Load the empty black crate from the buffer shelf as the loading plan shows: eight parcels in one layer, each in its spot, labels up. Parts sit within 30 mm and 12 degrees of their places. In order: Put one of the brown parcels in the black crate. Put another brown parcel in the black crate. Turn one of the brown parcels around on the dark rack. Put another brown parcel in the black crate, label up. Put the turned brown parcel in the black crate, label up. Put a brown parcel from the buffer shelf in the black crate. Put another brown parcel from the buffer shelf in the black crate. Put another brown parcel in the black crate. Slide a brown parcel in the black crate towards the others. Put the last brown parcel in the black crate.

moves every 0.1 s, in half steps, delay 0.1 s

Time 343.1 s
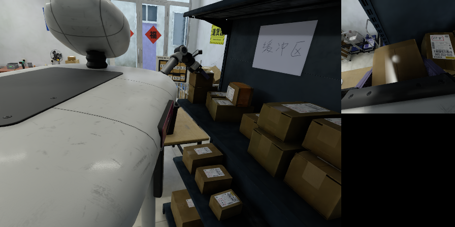C523 R559555548572565523531500405108e476565471

R501466496
R499484496
hold
hold
hold
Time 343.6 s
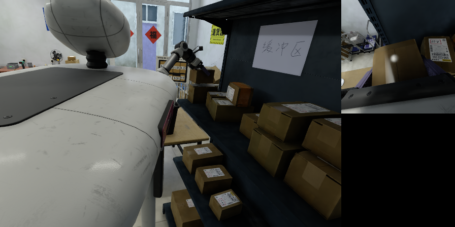C523 R558550548572565523531500405108e479560468

R500496498
hold
hold
hold
R494498499500490500500
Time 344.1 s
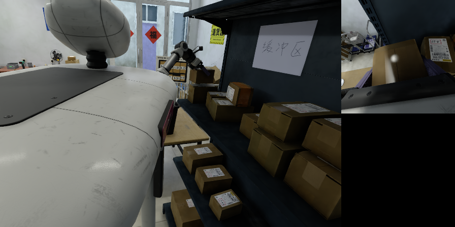C523 R559549548572565523531500405108e479560468

R490498500500478500500
R485498501500470500500
R484498498500468500500
R485498495500466500500
R484498496500464500500e474516508
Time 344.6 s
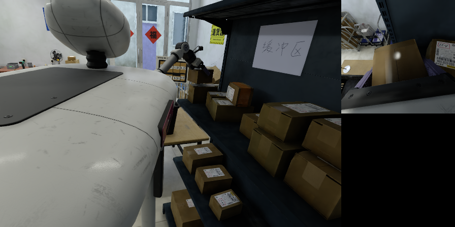C523 R556549548565565540552500415108e470566472

R482498498500464500500e480510506
R482496498500464500500
R482498496500464500500
R483498494500464500500
R480498496500462500500
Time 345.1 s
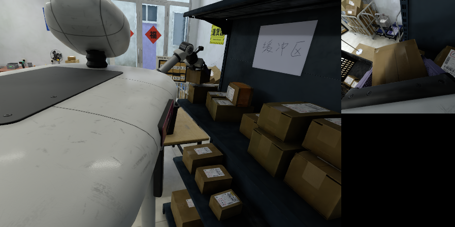C523 R551549547546564561580500440108e464567474

R480496496500462500500
R481496494500464502500
R481498494500464502500
R481500494500464500500
R481506494500466500500
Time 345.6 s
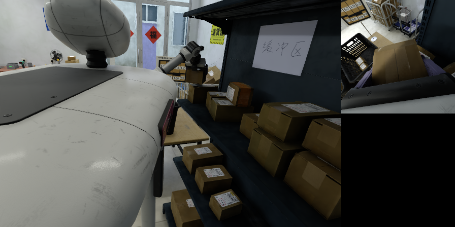C523 R545549546522565573596500471108e466563472

R487516495500476500500
R495526497
R498528500
R500520500498500500500
R500508500498498500500
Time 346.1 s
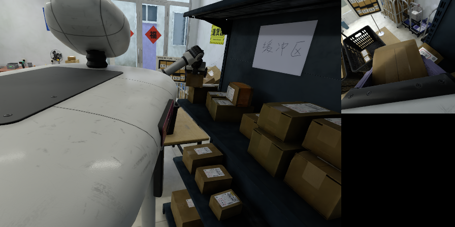C523 R544554545514564575598500481108e465565473

hold
hold
R500502500500500500510
hold
R498500498
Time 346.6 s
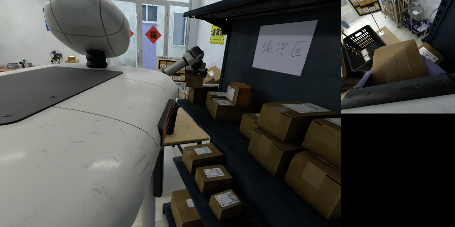C523 R544555545514564575598500482108e465565473

R497490485e500502500
R494474470
R494460454500502502500
R498452446502504502500
R521456445512514503500
